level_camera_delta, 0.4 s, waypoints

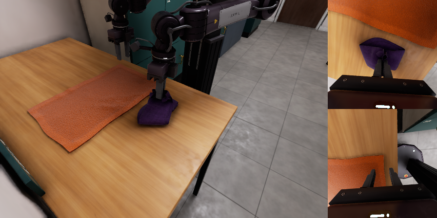R -184 366 762, -4 100 -5, 61 7 79, 40. L -7 353 455, -6 99 -9, 38 11 92, 5. Base. Camera 1227, 1 68 73, 100 -2 0

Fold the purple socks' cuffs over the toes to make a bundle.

R500500500 L509523514500506499525 B500500500
